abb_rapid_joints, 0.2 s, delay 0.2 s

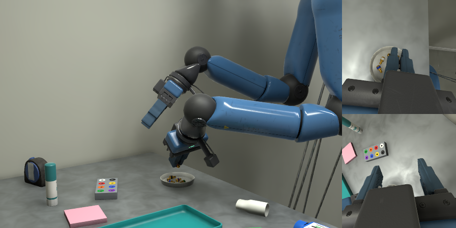R joints -35 8 107 5 -72 18, 508 110 146, 50 45 -74, 38 -88 -28, 68. L joints 15 -18 115 41 -80 -56, 413 153 58, 43 -56 -71, -68 -72 15, 7. Torso joints 703. Camera 66 1224 390, 31 -93 -18, -95 -32 0
T_ROB_R: MoveAbsJ [-35.4,7.5,106.8,4.6,-72.2,18.4], vmax, fine, tool0;
T_ROB_R: g_MoveTo 68.2;
T_ROB_L: MoveAbsJ [14.8,-17.7,115.3,41.4,-79.6,-55.6], vmax, fine, tool0;
T_ROB_L: g_MoveTo 7.3;
Set_torso [703.5];

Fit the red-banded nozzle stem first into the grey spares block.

T_ROB_R: MoveAbsJ [-40.2,7.0,104.8,0.9,-61.5,2.0], vmax, fine, tool0;
T_ROB_R: g_MoveTo 18.6;
T_ROB_L: MoveAbsJ [18.9,-3.3,107.0,44.4,-94.1,-16.1], vmax, fine, tool0;
T_ROB_L: g_MoveTo 0.3;
